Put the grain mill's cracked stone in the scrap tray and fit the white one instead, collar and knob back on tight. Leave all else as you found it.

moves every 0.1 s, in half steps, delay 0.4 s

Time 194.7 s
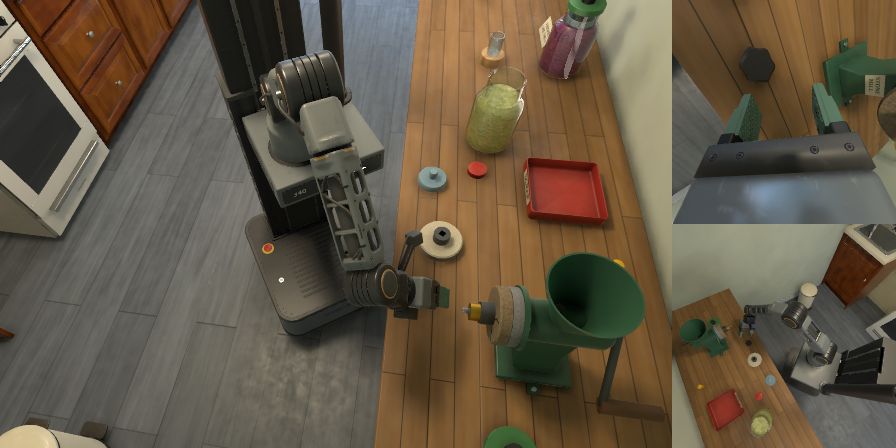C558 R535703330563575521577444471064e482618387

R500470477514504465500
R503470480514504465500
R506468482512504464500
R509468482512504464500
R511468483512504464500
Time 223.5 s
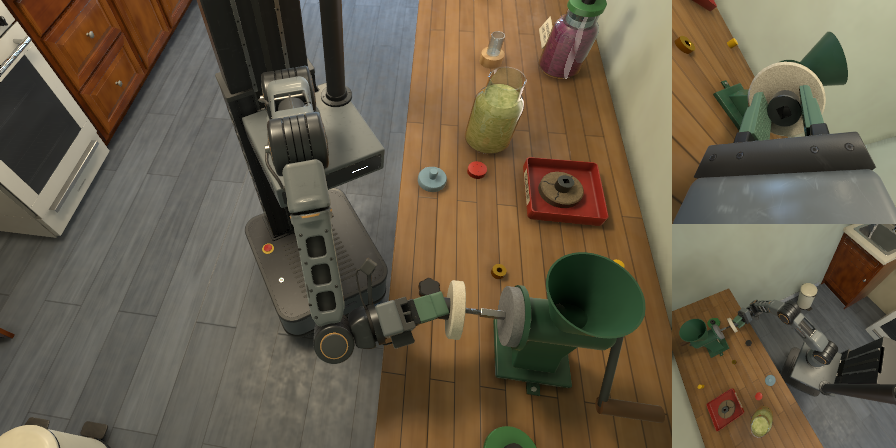C558 R537679318596488525494404474037e475636373

R511498498
R511496498
R511496498
R511498498
R511498498
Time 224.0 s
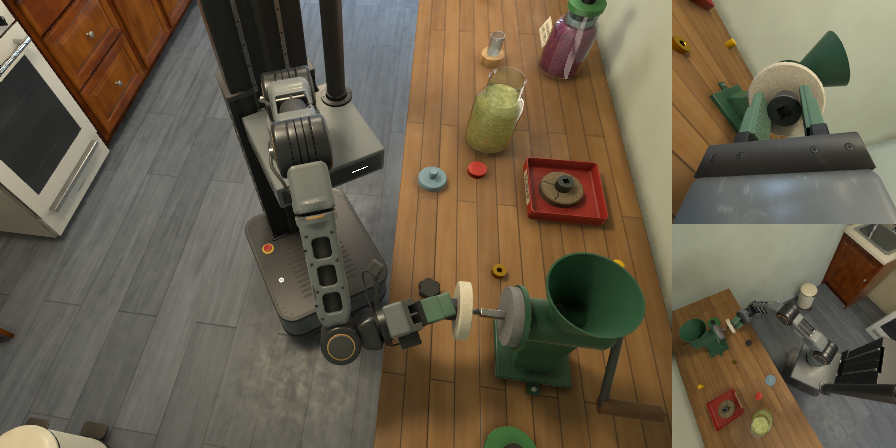C558 R540679317596487525494404474037e477638373

R511496498
R510496500
R510498500
R513498500
R513496500
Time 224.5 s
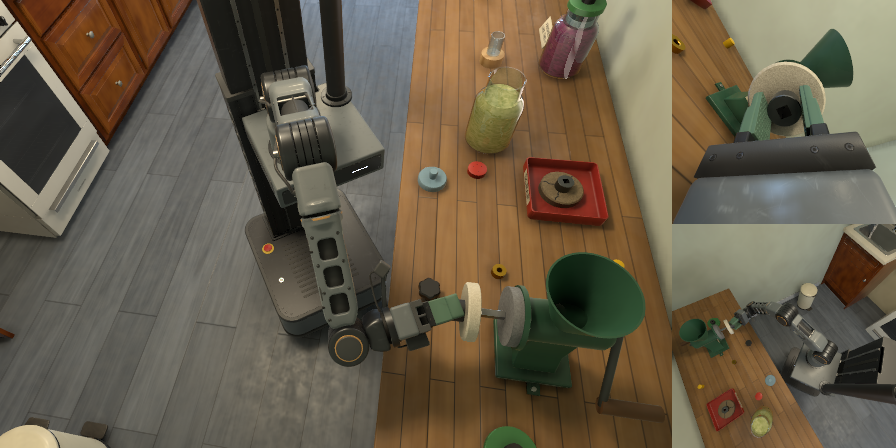C558 R543679317596487525494404474037e478639373

R511496498
R511496498
R511496498
R511498498
R511498498
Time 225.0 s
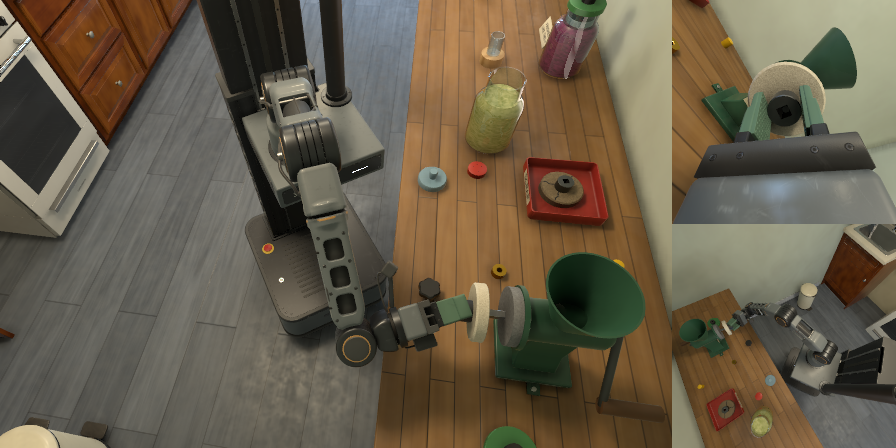C558 R546679317596487525494404474037e480640373

R511498498
R510496500
R510496500
R511496498
R511498498
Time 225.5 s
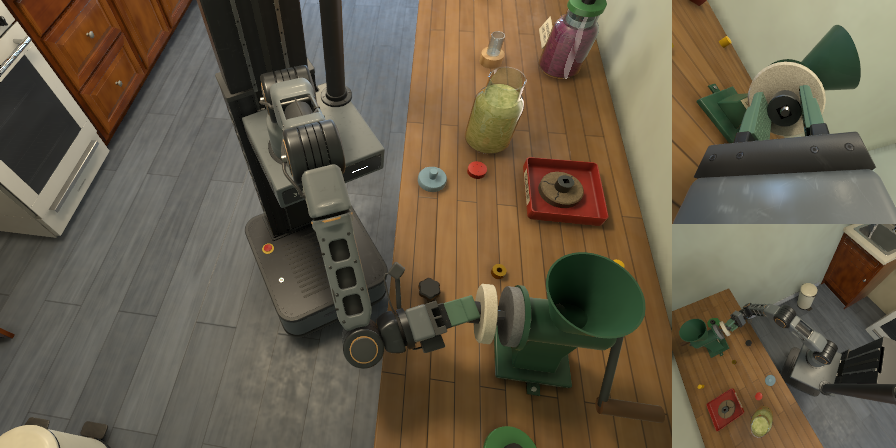C558 R549679316596487525494404474037e481641372

R511498498
R511496498
R511496498
R511498498
R510498500
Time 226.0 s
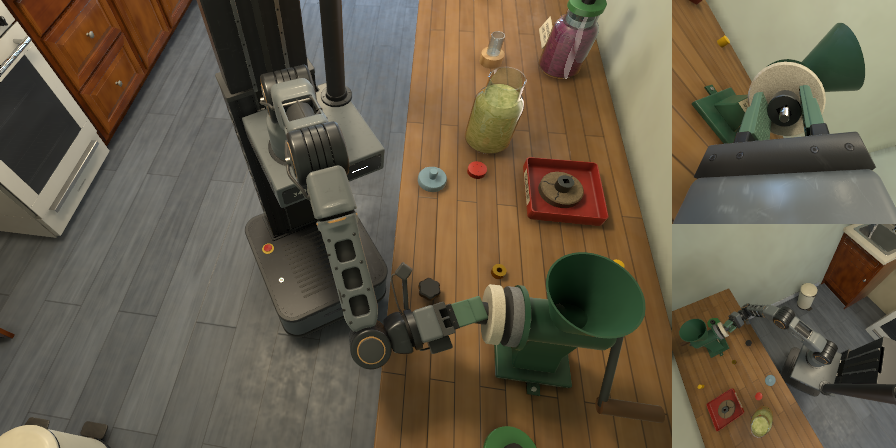C558 R552679315596487525494404474037e483642372

R511498498
R516498499
R503498500500500500500
R500498500500502497500
hold
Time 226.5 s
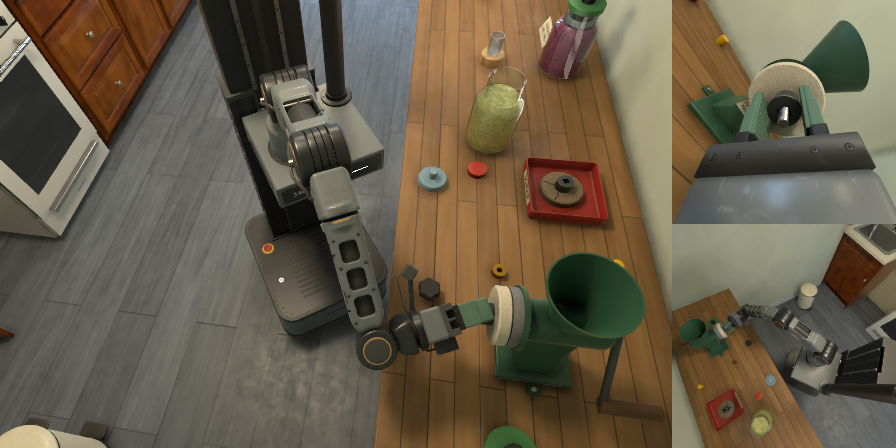C558 R555679315596487525494404474037e484644372

hold
hold
hold
R502498501500500497510
R502500501500500500507
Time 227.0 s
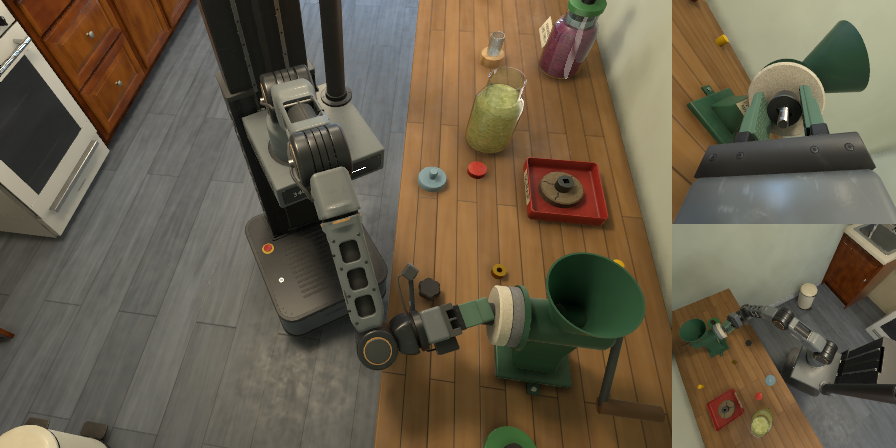C558 R555679315596488526494404474037e484644372

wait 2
R502500501500502497513
R494502501502502501500
R483502499505504504500
R465504496510508510500
R448506496515510517500
R442506501517514521500
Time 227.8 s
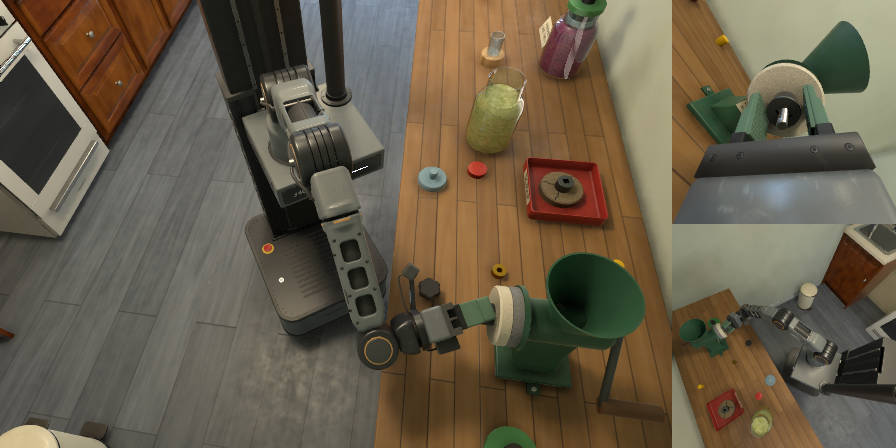C558 R555678315596487525494404474044e484643372

R446506512520516523500
R456506524522516524500
R465506533523516525500
R474506538523516525500
R484508538523518525500
